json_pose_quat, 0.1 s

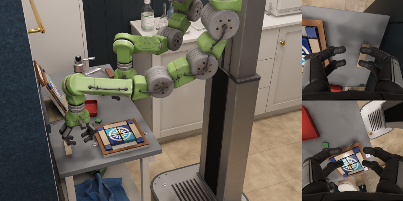R 366 -32 120, 0 0 -100, -91 41 0, 46, tips 18 -31 131, 18 31 131, -18 31 131, -18 -31 130. L 605 97 53, 6 1 -100, 100 6 6, 30, tips 18 23 130, 18 -23 130, -18 -23 131, -18 23 130. Base. Camera 771 1377 1049, -29 -79 -54, -94 35 -1
{"right": {"position": [0.366, -0.032, 0.120], "rotation": [0.001, -0.542, 0.840, 0.000], "gripper": 0.046, "thumb": [0.018, -0.031, 0.131], "index": [0.018, 0.031, 0.131], "middle": [-0.018, 0.031, 0.131], "ring": [-0.018, -0.031, 0.130]}, "left": {"position": [0.605, 0.097, 0.053], "rotation": [0.017, 0.684, 0.729, 0.023], "gripper": 0.030, "thumb": [0.018, 0.023, 0.130], "index": [0.018, -0.023, 0.130], "middle": [-0.018, -0.023, 0.131], "ring": [-0.018, 0.023, 0.130]}, "base": [0.000, 0.000, 0.000]}

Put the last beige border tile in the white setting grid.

{"right": {"rotation": [0.000, -0.542, 0.840, 0.000], "middle": [-0.018, 0.030, 0.130]}, "left": {"position": [0.633, 0.060, 0.041], "rotation": [0.029, 0.722, 0.691, 0.025], "gripper": 0.029, "index": [0.018, -0.023, 0.131], "ring": [-0.018, 0.022, 0.131]}}
